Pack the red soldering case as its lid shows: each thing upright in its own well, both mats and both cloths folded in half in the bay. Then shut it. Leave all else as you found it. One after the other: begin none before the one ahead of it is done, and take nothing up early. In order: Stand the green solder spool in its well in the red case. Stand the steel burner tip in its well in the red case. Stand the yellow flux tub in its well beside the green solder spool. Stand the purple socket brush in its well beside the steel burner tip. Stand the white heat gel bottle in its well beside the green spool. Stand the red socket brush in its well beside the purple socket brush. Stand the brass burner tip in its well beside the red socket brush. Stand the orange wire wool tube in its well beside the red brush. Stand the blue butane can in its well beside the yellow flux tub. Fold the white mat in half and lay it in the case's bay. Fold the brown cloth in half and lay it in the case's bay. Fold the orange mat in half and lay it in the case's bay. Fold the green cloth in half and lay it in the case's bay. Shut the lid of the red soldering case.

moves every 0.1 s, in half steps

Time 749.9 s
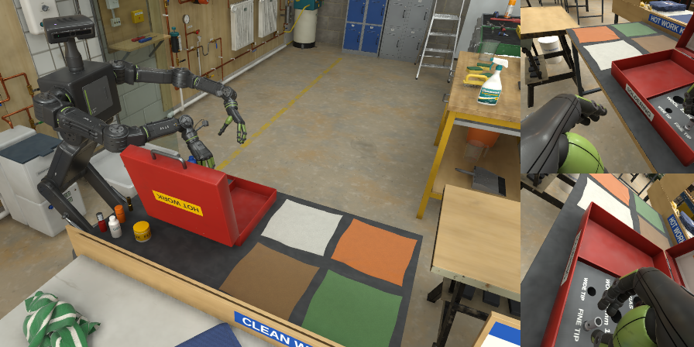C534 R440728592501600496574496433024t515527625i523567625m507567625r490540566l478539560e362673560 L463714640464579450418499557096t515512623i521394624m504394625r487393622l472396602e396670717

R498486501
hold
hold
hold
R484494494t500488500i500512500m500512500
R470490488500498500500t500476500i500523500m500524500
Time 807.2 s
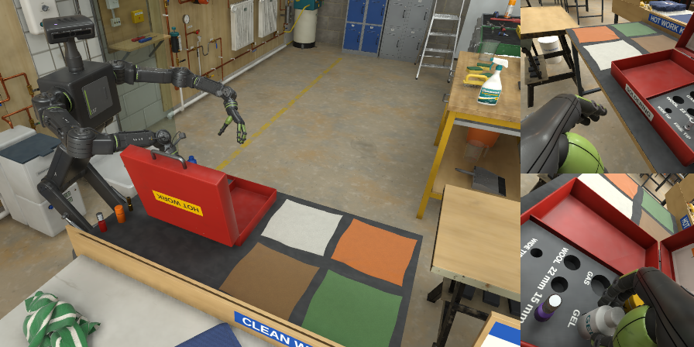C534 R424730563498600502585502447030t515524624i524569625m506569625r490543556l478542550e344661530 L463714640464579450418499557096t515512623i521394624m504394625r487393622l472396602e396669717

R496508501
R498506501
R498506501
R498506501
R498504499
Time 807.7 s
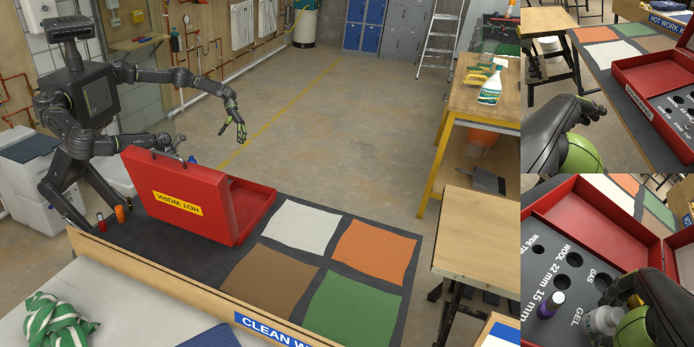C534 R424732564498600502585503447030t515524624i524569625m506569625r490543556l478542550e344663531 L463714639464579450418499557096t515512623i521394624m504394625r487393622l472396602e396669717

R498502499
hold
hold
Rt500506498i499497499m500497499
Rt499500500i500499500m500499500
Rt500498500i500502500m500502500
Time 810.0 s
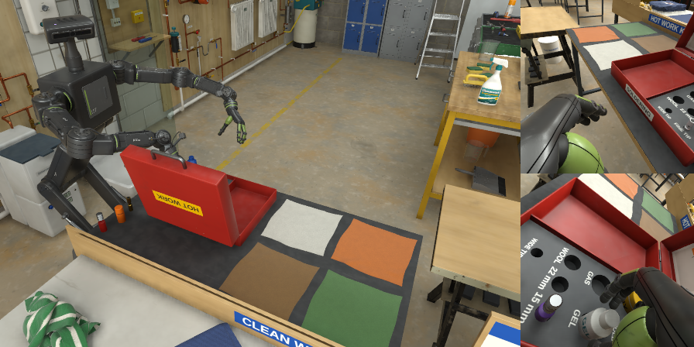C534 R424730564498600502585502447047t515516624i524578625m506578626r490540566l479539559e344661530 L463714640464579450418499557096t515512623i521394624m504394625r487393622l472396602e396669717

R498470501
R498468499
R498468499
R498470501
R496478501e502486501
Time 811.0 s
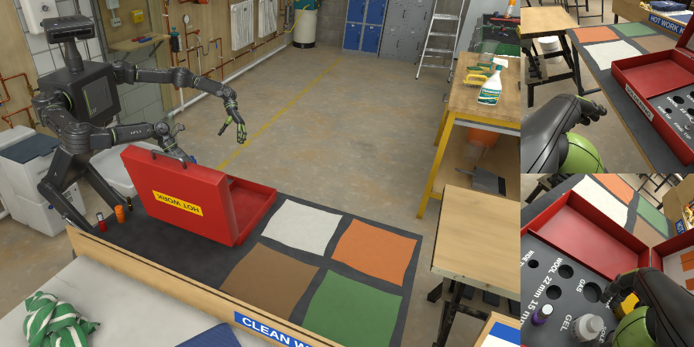C534 R424720564498600502585503447047t515516624i524578625m506578626r490540566l479539559e343657529 L463714639464579450418499557096t515512623i521394624m504394625r487393622l472396602e396669717

R470492498t500507499i499497500m500496499r500500499l500500499
R460490498499502498500t500502500i500499500m500499500r501500500l500500501
R454490498498504499500t500506499i500496500m500497499r500500499l500500499
R449490497498504499500t500501500i500499500m500499500r500500501l500500501
R447492494498504499500t500506499i500497499m500496499r500500499l500500499
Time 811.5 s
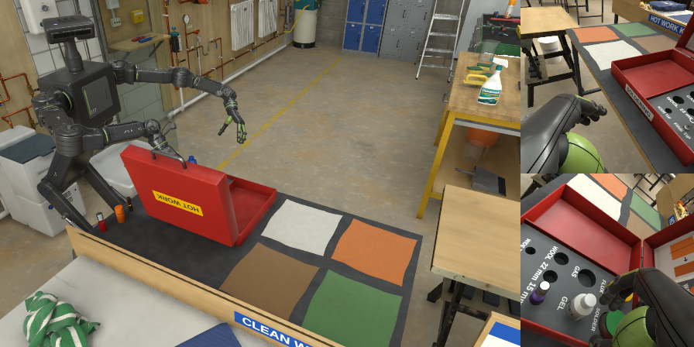C534 R415718563499600501583501445039t515521624i524575625m506575625r490540565l479539559e337656524 L463714639464579450418499557096t515512623i521394624m504394625r487393622l472396602e396669717

R442492491t500501500i500499500m500499500r500500501l500500501e467492476
R434494487500504500500t500505500i500497500m500498500r500500499l501500499e462490475
R429496482500506500500t500497501i500500501m500501501r500500501l501500501
R426500479500506500500
R421498478501504502500l500500501
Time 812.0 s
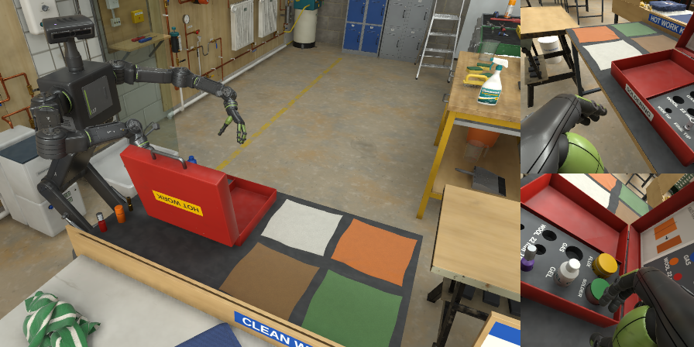C534 R396717559501600500580499441036t515522624i524573626m506573625r490540566l479539560e325655517 L463714639464579450418499557096t515512623i521394624m504394625r487393622l472396602e396669717

R419500476501504502500
R419500470500506500500
R420500466500506500500
R426500458499506502500
R431502450499504502500
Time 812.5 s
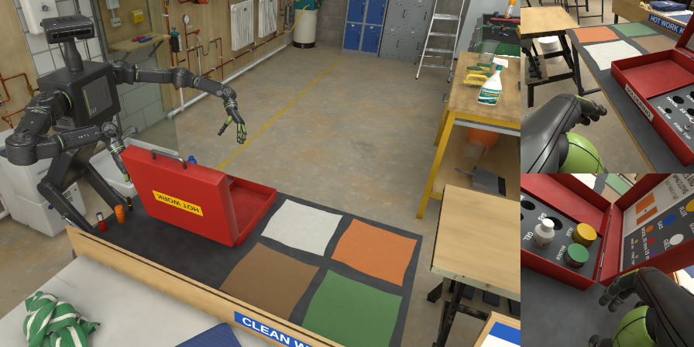C534 R375717550500600500577500437037t515521624i524573626m506573626r490540566l479539560e303656510 L463714639464579450418499557096t515512623i521394624m504394625r487393622l472396602e396669717

R439502442500504500500
R444504439500504500500
R449504441
R456502446500502500500
R459500449500504500500
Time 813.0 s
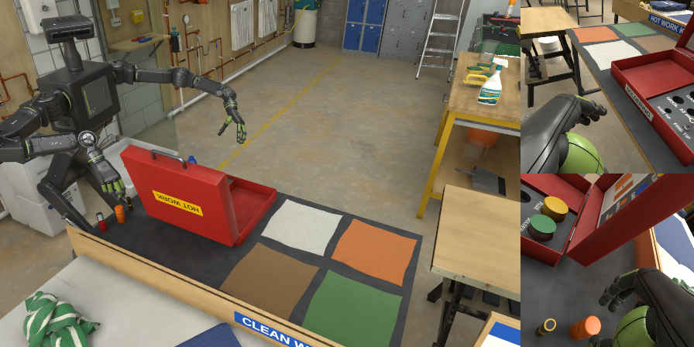C534 R360719534500600500576500435037t515521624i524573626m506573626r490540566l479539560e277656509 L462714639464579450418499557096t515512623i521394624m504394625r487393622l472396602e396669717

R462502452
R466502458
R467504463500502500500
R473508470
R479512475e474502511
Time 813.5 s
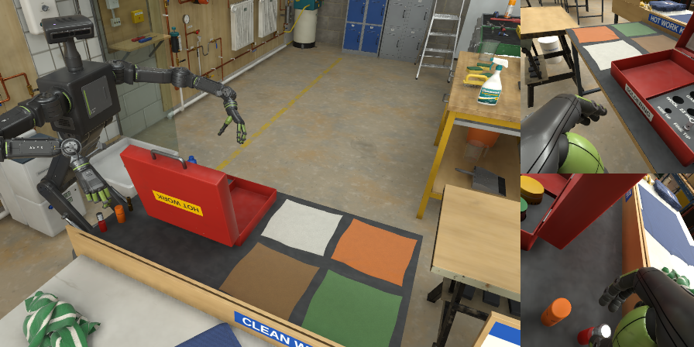C534 R351721523500600501574500433037t515521624i524573626m506573626r490540566l479539560e262655513 L462714639464579450418499557096t515512623i521394624m504394625r487393622l472396602e396669717

R482514480e480504510
R486514485498500501500e488502508
R491510488e493500506
R492508492e495500504
Re497502503
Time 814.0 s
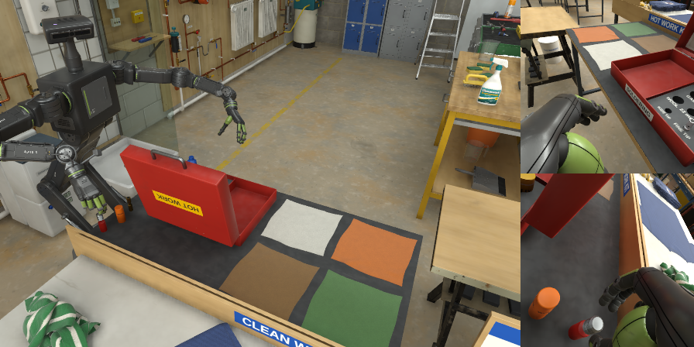C534 R348724518500600500574500433037t515521624i524573626m506573626r490540566l479539560e258655515 L463714639464579450418499557096t515512623i521394624m504394625r487393622l472396602e396669717

R498500501
hold
hold
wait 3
R499498504
hold
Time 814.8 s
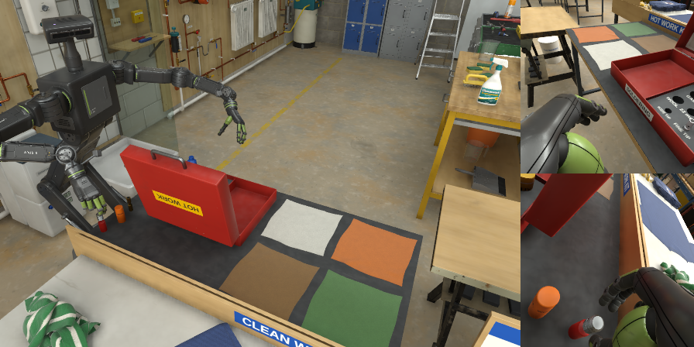C534 R348725518500600500574500433037t515521624i524573626m506573626r490540566l479539560e258656515 L462714639464579450418499557096t515512623i521394624m504394625r487393622l472396602e396669717

hold
hold
R499502502
R499510502
R498514501
R498516501
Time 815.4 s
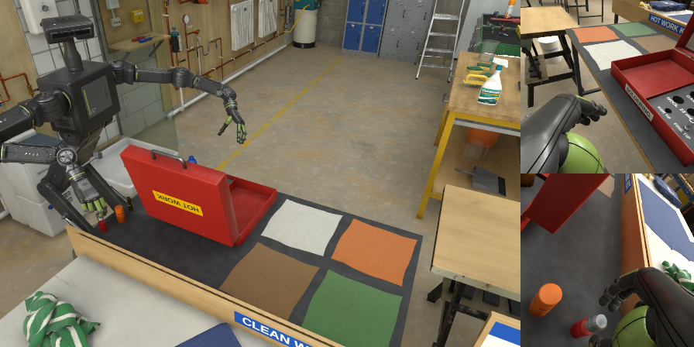C534 R348728518500600500574500433037t515521624i524573626m506573626r490540566l479539560e259656515 L463714639464579450418499557096t515512623i521394624m504394625r487393622l472396602e396669717

R501516502
R501516502
R498514501
R498512501
R499508502
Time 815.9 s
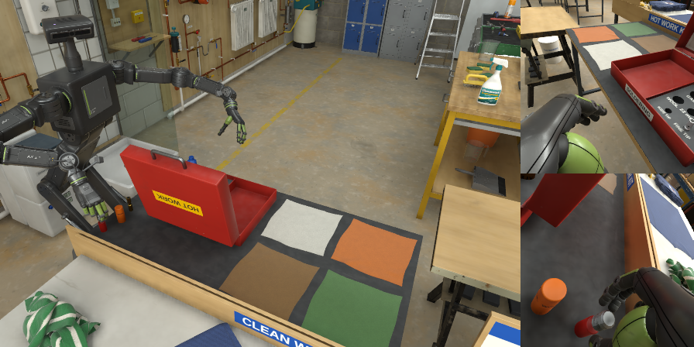C534 R348732518500600500574500433037t515521624i524573626m506573626r490540566l479539560e261656514 L463714639464579450418499557096t515512623i521394624m504394625r487393622l472396602e396669717

R499506502
hold
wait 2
Rt500505500i500494500m500495500
hold
Rt500505500i500494500m500494500
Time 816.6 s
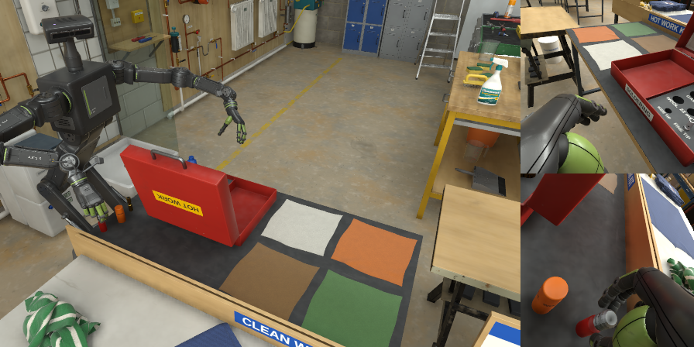C534 R348733518500600500574500433033t515523624i524570626m506571626r490540566l479539560e261656514 L463714639464579450418499557096t515512623i521394624m504394625r487393622l472396602e396669717

R499498502t500505500i500493500m500494500
Ri500494500m500495500
Rt500504500i500493500m500494500
Rt499504500i500493500m500494500
Rt499500500i500493500m500494500
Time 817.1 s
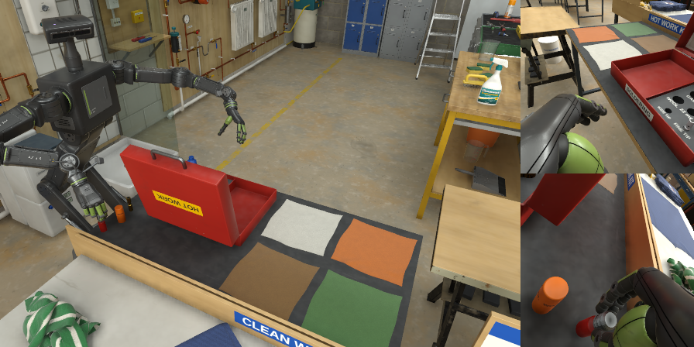C534 R348733518500600500574500433018t515529625i524560626m506562626r490540566l479539560e261656514 L463714639464579450418499557096t515512623i521394624m504394625r487393622l472396602e396669717

Rt500503499i499498499m500499499
Rt501509497i499498498m500498498r500500498l500500498
Rt502514496i499498498m500498498r500500497
Rt501512497i499496498m500496498l501500497
Rt501510498i499494499m500494498r500500497l501501497
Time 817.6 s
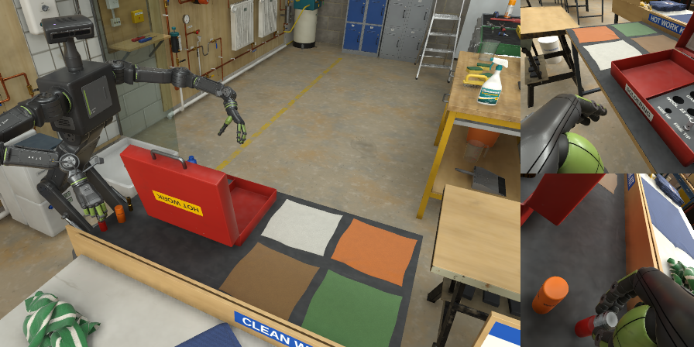C534 R348733518500600500574500433015t516531624i524560626m506562626r490540564l479539558e261656514 L463714639464579450418499557096t515512623i521394624m504394625r487393622l472396602e396669717

Ri499494498r500500497
Rr500500497l500500498
Rr500500497l500500498
hold
Rr500501497l500501498
hold
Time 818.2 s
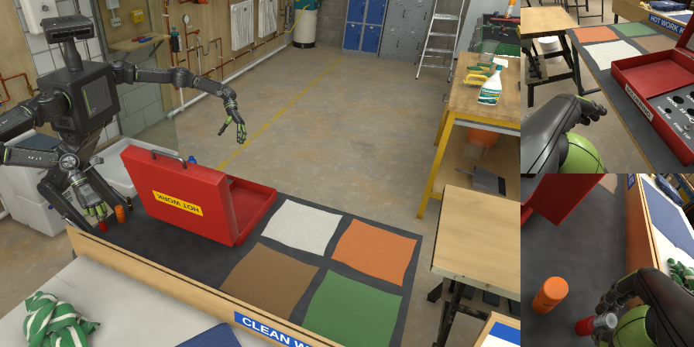C534 R348733518500600500574500433015t515530624i524559625m506562626r490540559l479540554e261656514 L463714639464579450418499557096t515512623i521394624m504394625r487393622l472396602e396669717

Rl500501498
Rr499501498l500501498
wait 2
R499488502r500502499
R499476502
R499468502
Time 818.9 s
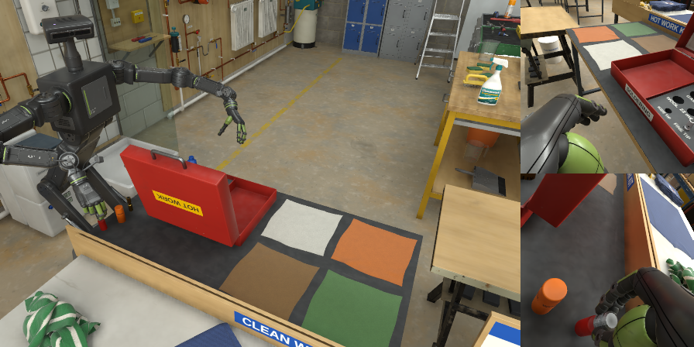C534 R348731518500600500574500433015t515530624i524559625m506562626r490543556l478542551e260656514 L463714639464579450418499557096t515512623i521394624m504394625r487393622l472396602e396669717

R499462502
R498456501
R501452502
R501448504
R505444509500502500500
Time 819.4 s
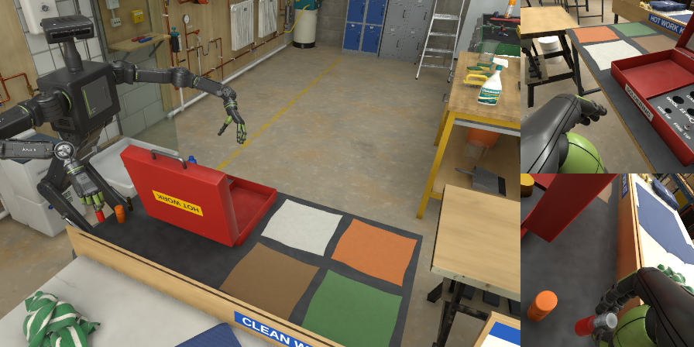C534 R348721519500600500574500433015t515530624i524559625m506562626r490543556l478542551e257655515 L462714639464579450418499557096t515512623i521394624m504394625r487393622l472396602e396669717

R516450522500504500500
R529458538500506500500
R541472551500508500500
R548482562500508500500
R551486565500510500500
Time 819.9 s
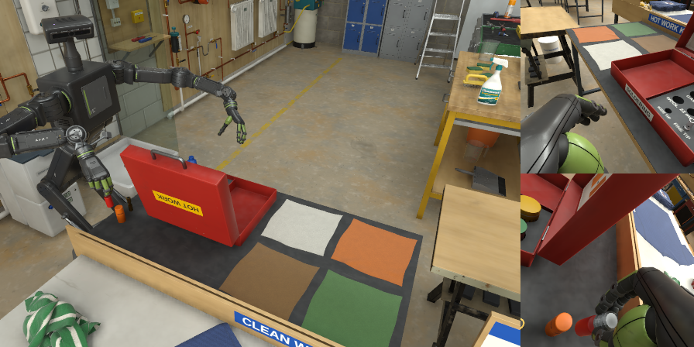C534 R356710527500600500570500429015t515530624i524559625m506562626r490543556l478542551e272655510 L462714639464579450418499557096t515512623i521394624m504394625r487393622l472396602e396669717

R549488565500510500500
R551488565500510500500e618486493 Le501500498
R552488562500510500500
R556488560500512500500
R557492557501512502500
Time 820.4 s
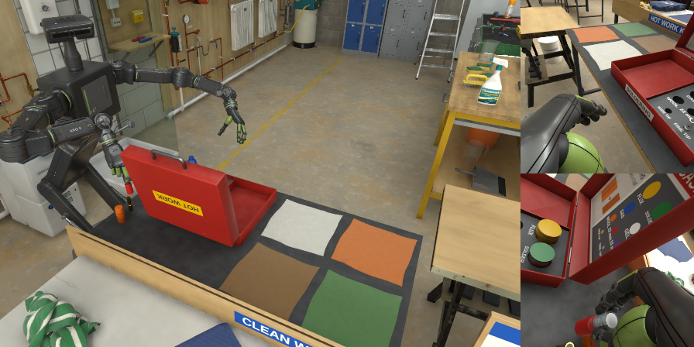C534 R370707544500600500563499422015t516530624i524559625m506562626r490543556l478542551e304652510 L463714639464579450418499557096t515512623i521394624m504394625r487393622l472396602e396669717

R560492554500512500500
R560490554502514499500e601490537
R560490554502514499500e597488546
R560490552499514498500
R560492552500514500500
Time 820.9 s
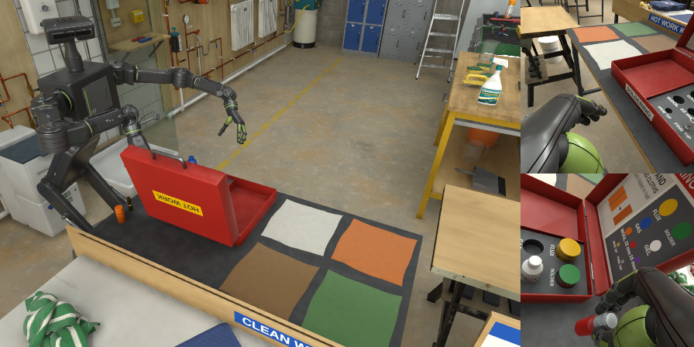C534 R389706561500600500551500414015t516530624i524559625m506562626r490543556l478542551e331650520 L463715639464579450418498557096t515512623i521394624m504394625r487393622l472396602e396669717

R561488550500514500500e578486558
R563492547500514500500e570474560
R566492544499514498500e566468567
R568494537500514500500i499496499e557476565
R572492528501514502500e551486565
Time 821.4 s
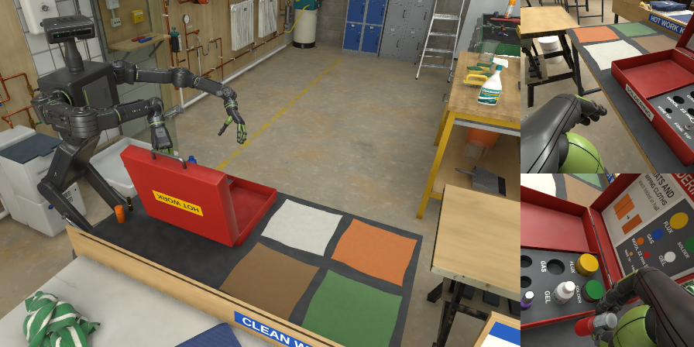C534 R406704572499600500540500408015t516530624i524559625m506562626r490543556l478542551e350644537 L463714639464579450418499557096t515512623i521394624m504394625r487393622l472396602e396669717

R577494516501514502500
R578496506501514502500
R577496500501514502500
R576498498499514502500
R572500497499512502500
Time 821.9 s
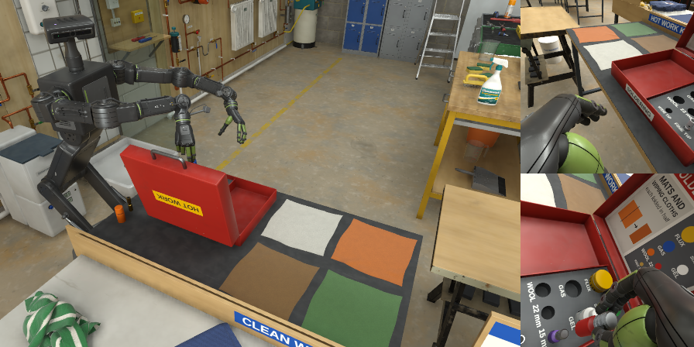C534 R430703576495600500526501403015t516530624i524559626m506562626r490543556l478542551e362646556 L463714640464579450418499557096t515512623i521394624m504394625r487393622l472396602e396669717

R564502497500512500500
R547518498500510500500
R528538497
R511546495e508546531 Le502502493
R498544494499500498500
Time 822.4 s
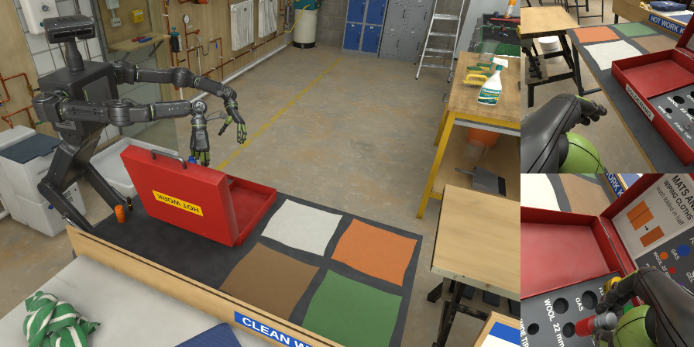C534 R442710576494600501519502402015t516530624i524559626m506562626r490543556l478542551e367654572 L463714640464579450418499557096t515512623i521394624m504394625r487393622l472396602e396669718

R493542498
R495534497
R496530499
R498522499
R496516499
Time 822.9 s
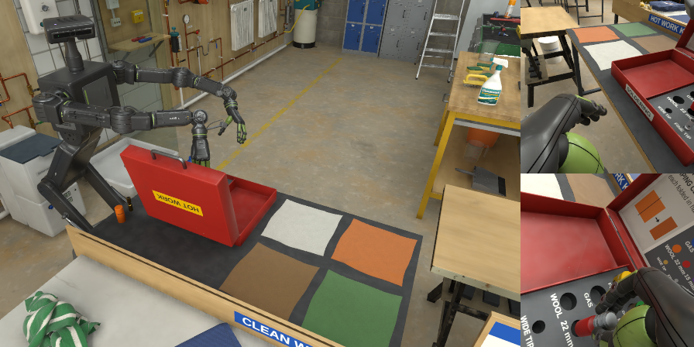C534 R442719576495600501519502402015t516530624i524559626m506562626r490543556l478542551e367660573 L463714640464579450418499557096t515512623i521394624m504394625r487393622l472396602e396669717

R496512499
hold
hold
hold
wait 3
R495498497
